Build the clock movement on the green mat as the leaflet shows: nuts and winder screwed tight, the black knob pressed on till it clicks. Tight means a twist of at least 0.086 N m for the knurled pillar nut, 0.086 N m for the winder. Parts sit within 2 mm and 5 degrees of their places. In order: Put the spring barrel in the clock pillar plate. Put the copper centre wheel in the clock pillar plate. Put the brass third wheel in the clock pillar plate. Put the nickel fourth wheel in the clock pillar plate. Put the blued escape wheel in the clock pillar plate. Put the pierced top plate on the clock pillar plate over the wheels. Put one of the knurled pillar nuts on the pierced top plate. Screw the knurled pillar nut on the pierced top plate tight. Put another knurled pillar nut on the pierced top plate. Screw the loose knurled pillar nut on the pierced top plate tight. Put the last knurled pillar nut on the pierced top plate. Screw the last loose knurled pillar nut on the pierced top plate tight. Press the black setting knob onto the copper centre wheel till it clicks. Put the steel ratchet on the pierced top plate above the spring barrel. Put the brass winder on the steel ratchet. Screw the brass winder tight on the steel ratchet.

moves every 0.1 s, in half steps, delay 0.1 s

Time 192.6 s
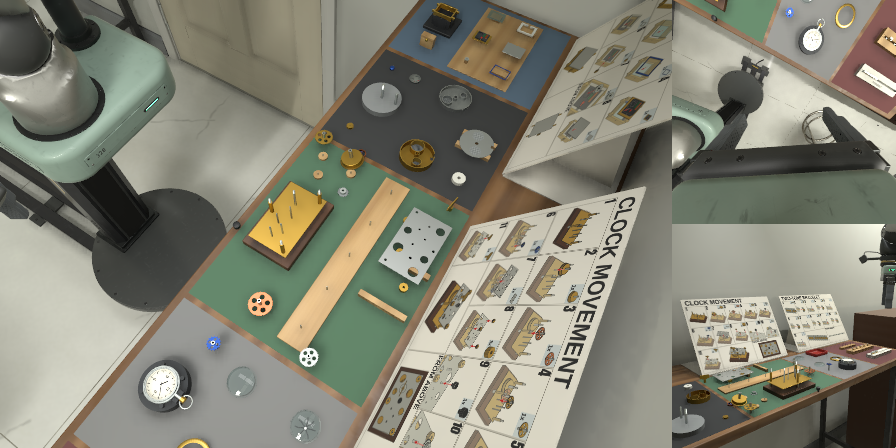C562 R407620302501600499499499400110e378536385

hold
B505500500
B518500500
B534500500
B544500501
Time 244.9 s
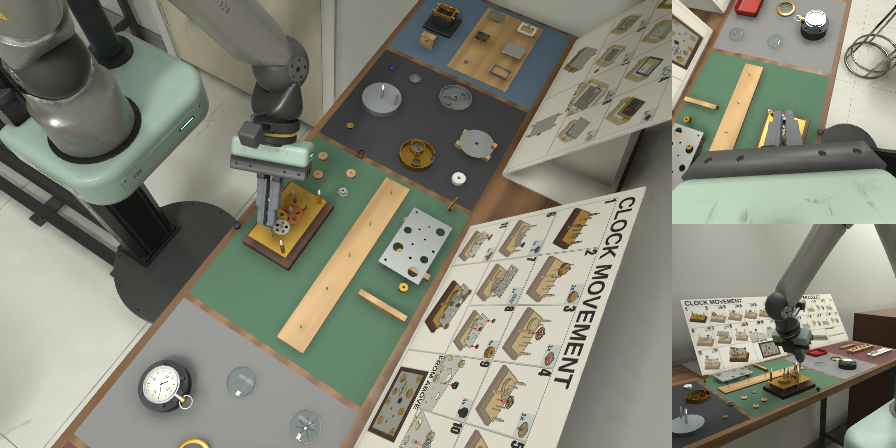C562 R472661336487577438402500521005e425544368

R500510500
R500512500
R500512500
R500510500
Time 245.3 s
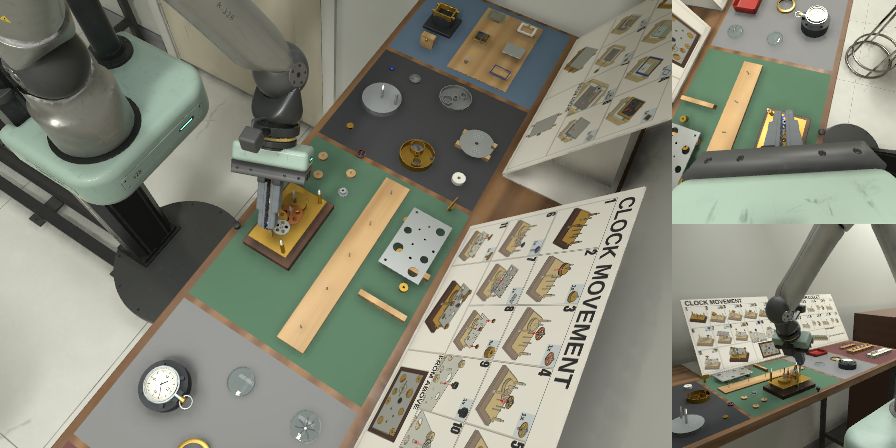C562 R472664336487577438402501521005e428545366

R500510500
R500510500
R502510501
R502510501
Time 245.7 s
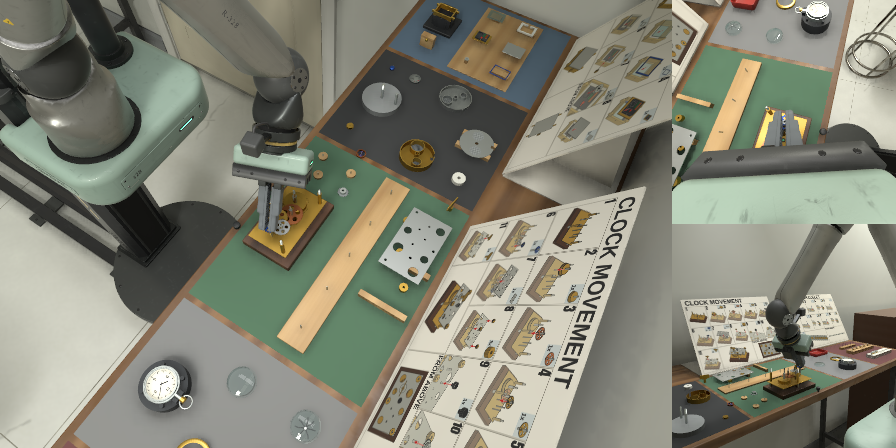C562 R472666336487577438402501521005e429546366

R500512500
R500508500
R500504500
hold
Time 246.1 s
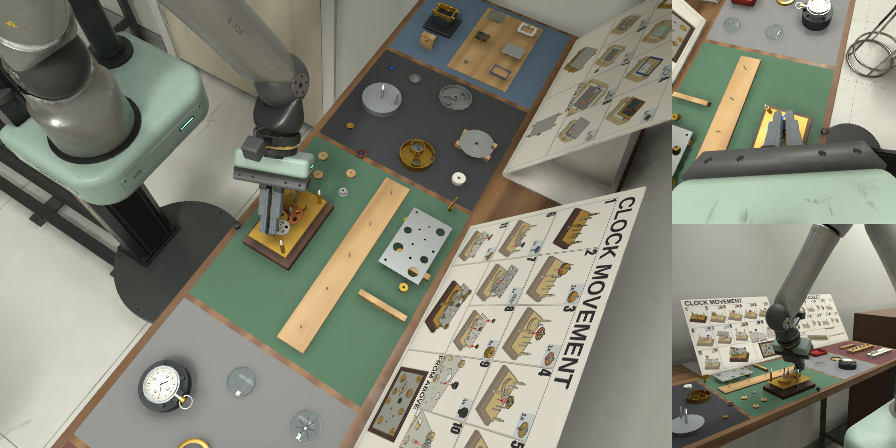C562 R472668336487577437402501521005e431547365

hold
R500500500
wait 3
R500500500500500500514
R500500500500500500506
hold
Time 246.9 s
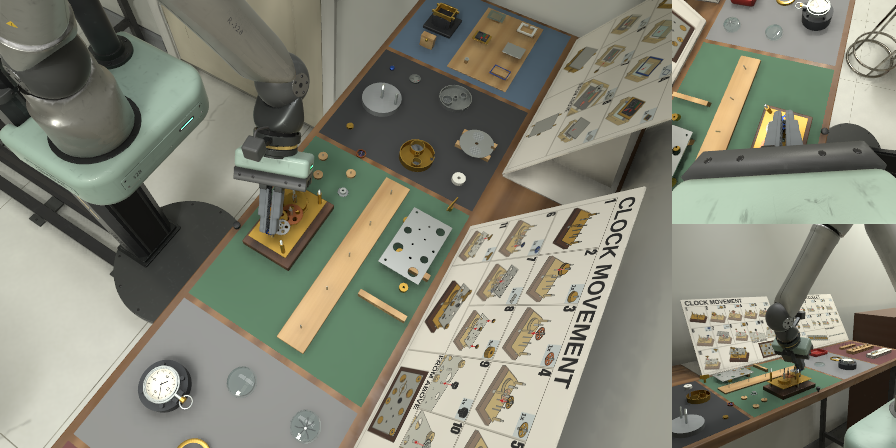C562 R472668336487577438402501521018e431547365

hold
hold
hold
R500486500
R504470499502502499540
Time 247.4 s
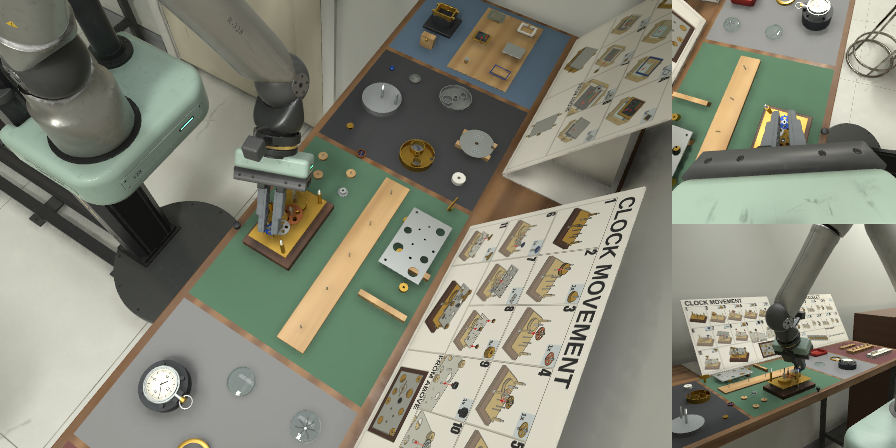C562 R472668336487577438402501521011e431547365

R519460499505504497540
R539462500512506495540
R570484501521512491540
R598510498528516489527
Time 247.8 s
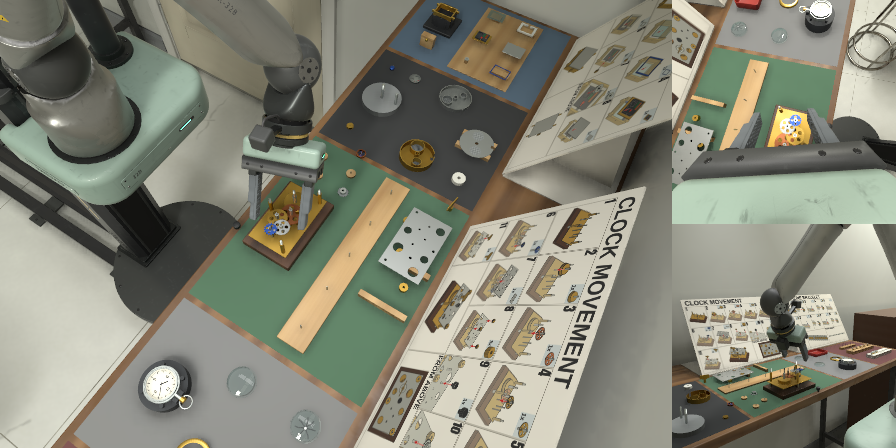C562 R479660336487582444403502525081e426544367

R613524498532518488500
R612524500533518486500
R612522500533518486500
R613524498533520486500e550566437
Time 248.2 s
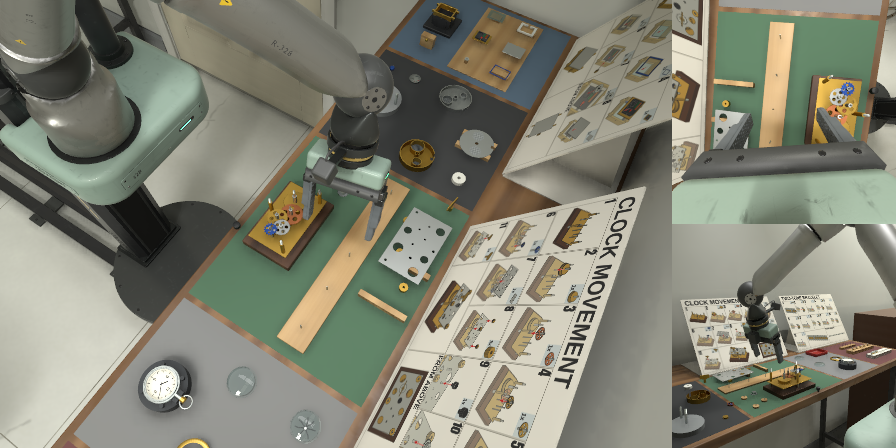C562 R503664336489594467408503539093e436553356

R612524500533520484500e547572440
R608524500531518486500e547576451
R591528500526514488500
R566532500519510491500
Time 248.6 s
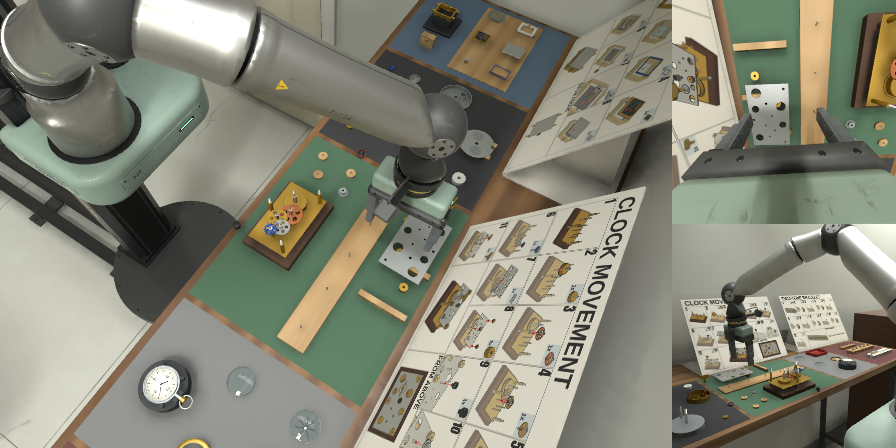C562 R527669336495599491415500552093e447569344

R537532502510506492500
R512530501
R502520501
R500510500
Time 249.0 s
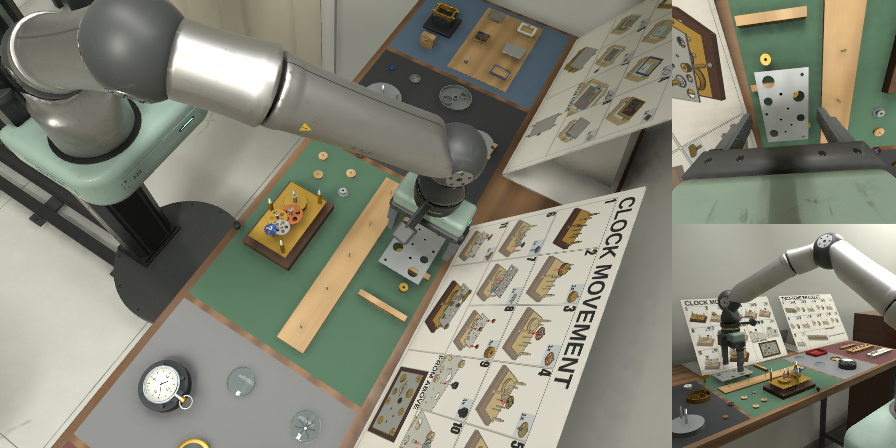C562 R534676336499600498417500556093e453578340

hold
hold
hold
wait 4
R498510501500500500494
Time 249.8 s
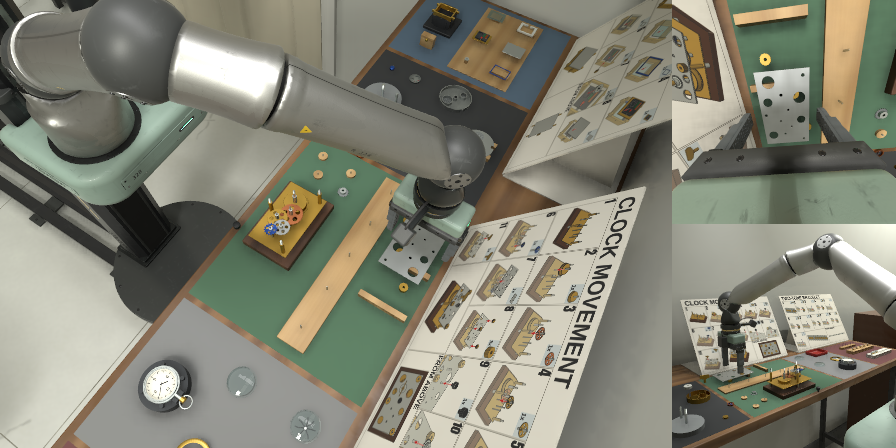C562 R534676336499600498417500556093e453579339

R497520503
R498524501499498502500
R498520499
R501510498500500500500
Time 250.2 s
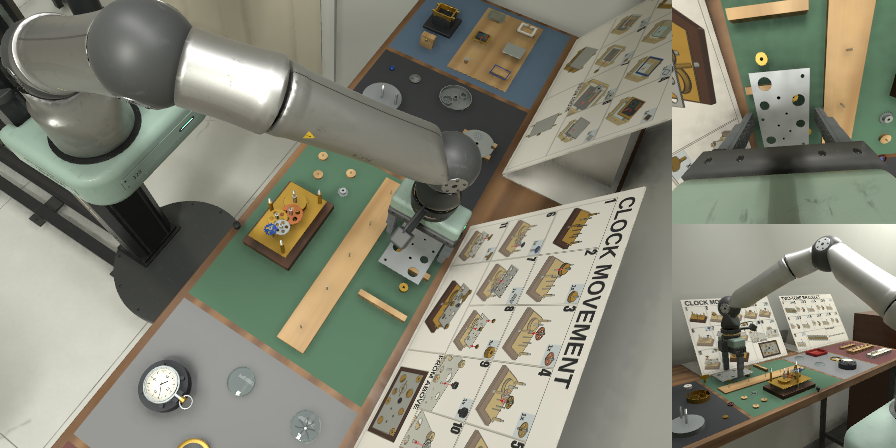C562 R533680336498600498416499555087e454580339

hold
hold
R500500500500500500460
R500500500500500500460
R500500500500500500460
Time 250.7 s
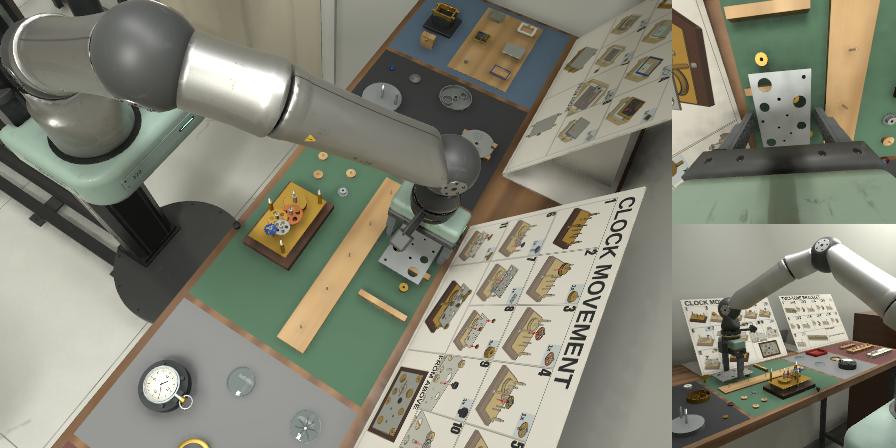C562 R533681336498600498417500555085e454581339

R500500500500500500490
R500500500500500500490
R500500500500500500490
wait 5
R500484500
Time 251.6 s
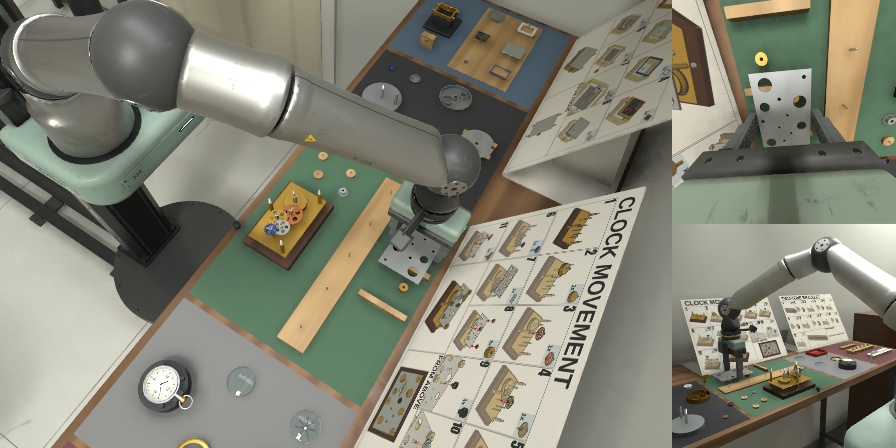C562 R533681336498600498417500555076e454581339

R498462499
R496436501
R491422502500506500500
R480436505500530500500
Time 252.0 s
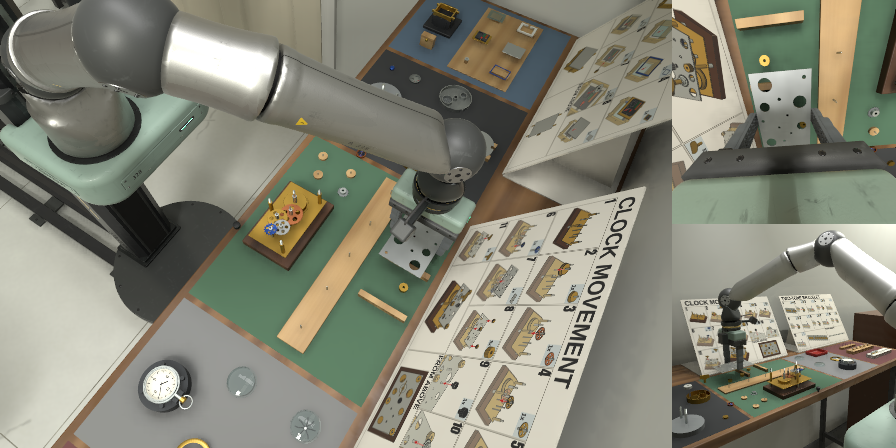C562 R533671336498600498417500556076e452577340

R467460507500558500500
R454478508500582500500
R445484510499596498500e463448527
R439490512499602498500
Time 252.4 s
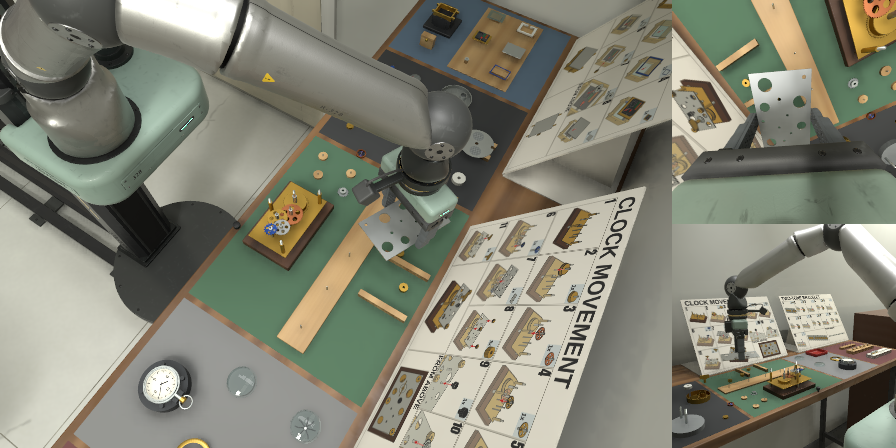C562 R524663338498600499454501589076e445566345

R437492512500604500500
R438492514500606500500
R436490514500606500500
R435490511501604498500
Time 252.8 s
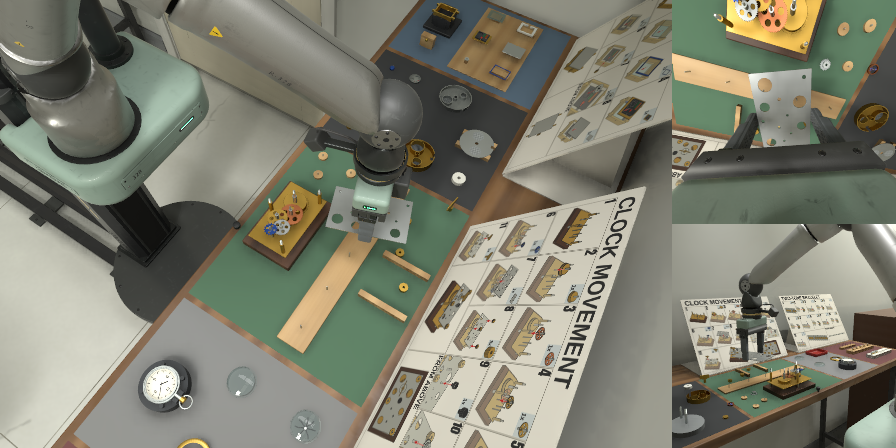C562 R510661341499600499532501595076e437555354

R437490512500604500500
R437492512500604500500
R439492512500604500500
R439490512500604500500
